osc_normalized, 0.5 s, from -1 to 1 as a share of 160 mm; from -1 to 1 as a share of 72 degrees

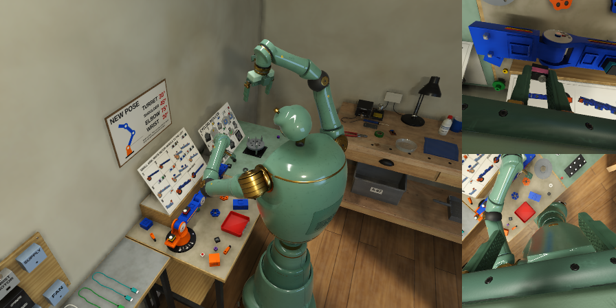R 302 33 718, 19 0 -98, 0 -100 0, 110. L 528 135 187, 21 12 -97, -42 91 2, 23. Base. Camera -657 821 1354, 65 -44 -62, -56 -83 -1

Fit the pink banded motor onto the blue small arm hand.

[0.000, 0.000, 0.000, 0.000, 0.000, 0.000, -1.00, 0.070, -0.149, -0.048, 0.001, -0.017, 0.056, 1.00, 0.000, 0.000, 0.000]
